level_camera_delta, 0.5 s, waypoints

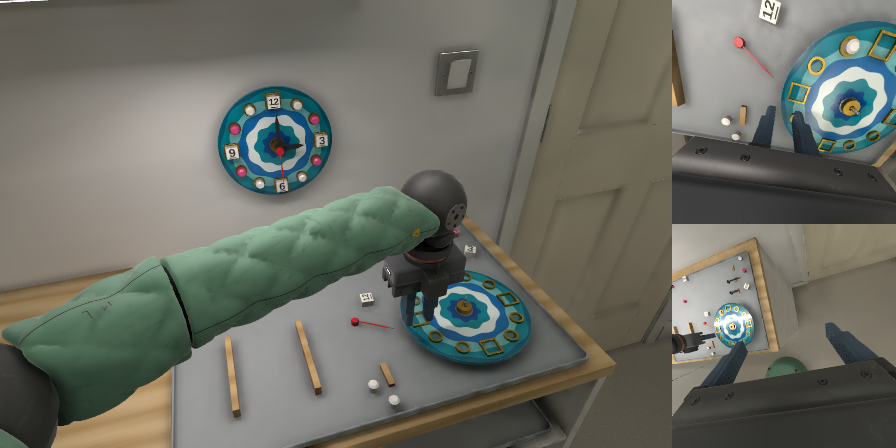R 539 231 585, -26 93 28, 94 17 30, 110. L 121 509 487, 0 100 1, 96 0 29, 24. Camera 583, -1 57 82, 100 2 0

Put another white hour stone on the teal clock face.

R500500500 L456519392499500500500
